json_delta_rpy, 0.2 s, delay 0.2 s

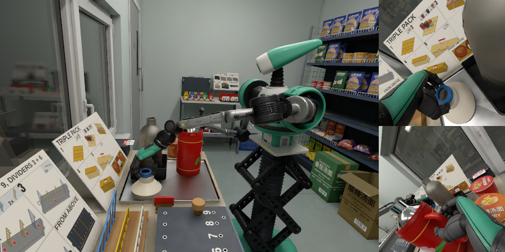R 466 -46 159, 12 98 -13, 99 -12 0, 27, tips 15 26 125, 21 67 125, 4 68 125, -13 68 122, -27 70 109. L 687 200 93, 0 0 -100, -99 10 0, 40, tips 14 -20 124, 21 -76 125, 4 -75 125, -13 -71 122, -27 -73 109. Base. Camera 702 979 519, -22 -93 -28, -98 21 6

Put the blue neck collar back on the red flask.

{"left": {"position": {"x": -1.1, "y": -1.1, "z": 7.7}, "rotation": {"roll": 0.0, "pitch": 0.0, "yaw": -0.2}, "grip": 0.27, "thumb": {"thumb_x": -1.4, "thumb_y": 14.9, "thumb_z": 5.2}, "index": {"index_x": 0.9, "index_y": -8.0, "index_z": 2.1}, "middle": {"middle_x": -0.6, "middle_y": -4.5, "middle_z": 0.8}}}
